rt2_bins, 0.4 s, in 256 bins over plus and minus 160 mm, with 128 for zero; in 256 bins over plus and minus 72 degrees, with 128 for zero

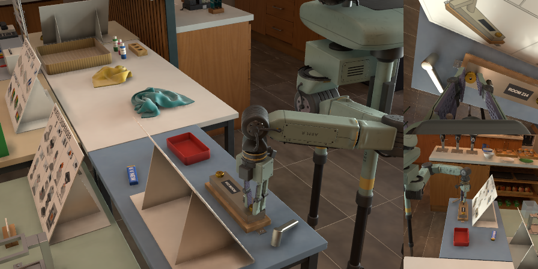R 551 253 870, 0 0 -100, 50 -87 0, 23. Base. Camera 951 1171 1621, -24 -85 -47, -95 29 -4

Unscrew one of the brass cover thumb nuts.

0 128 128 129 128 128 212 221 128 128 128
